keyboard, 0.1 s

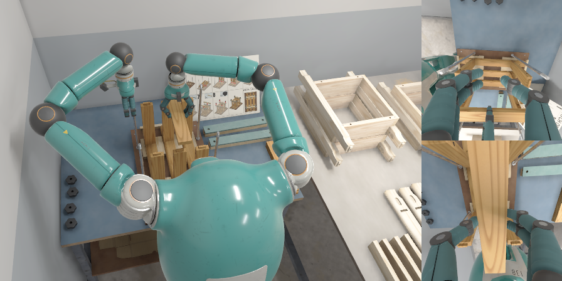R -61 998 977, 1 100 -2, 97 0 25, 44, tips 0 -30 145, 12 31 147, -12 31 146. L -230 939 933, 0 100 -1, -25 1 97, 30, tips 0 24 145, 12 -23 147, -12 -23 147. Base. Camera 1360, 5 76 65, 100 -7 0

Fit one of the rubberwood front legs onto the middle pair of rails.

R> a3 f9 x15
